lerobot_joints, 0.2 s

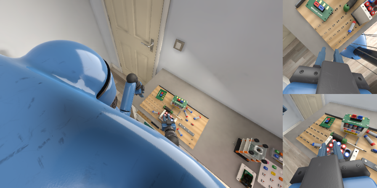R joints -43 -27 113 -11 -28 7, 366 28 114, 68 52 -52, 65 -76 8, 25. L joints 28 -8 124 20 -111 -72, 378 294 156, 20 -25 -95, -79 -61 0, 30. Torso joints 766. Base. Camera 79 43 874, 36 32 -88, 66 -75 0
{"right_j1.pos": -43.4, "right_j2.pos": -26.5, "right_j3.pos": 112.6, "right_j4.pos": -10.6, "right_j5.pos": -28.0, "right_j6.pos": 7.0, "right_grip.pos": 26, "left_j1.pos": 27.9, "left_j2.pos": -8.3, "left_j3.pos": 123.6, "left_j4.pos": 19.6, "left_j5.pos": -110.6, "left_j6.pos": -72.3, "left_grip.pos": 31, "t1.pos": 766.2, "forward.pos": 0.0, "left.pos": 0.0, "turn_left.pos": 0.0}

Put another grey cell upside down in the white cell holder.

{"right_j1.pos": -39.7, "right_j2.pos": -25.7, "right_j3.pos": 115.5, "right_j4.pos": -10.5, "right_j5.pos": -34.0, "right_j6.pos": -7.4, "right_grip.pos": 31, "left_j1.pos": 27.9, "left_j2.pos": -8.3, "left_j3.pos": 123.5, "left_j4.pos": 19.6, "left_j5.pos": -110.6, "left_j6.pos": -72.3, "left_grip.pos": 31, "t1.pos": 766.2, "forward.pos": 0.0, "left.pos": -0.1, "turn_left.pos": 0.0}
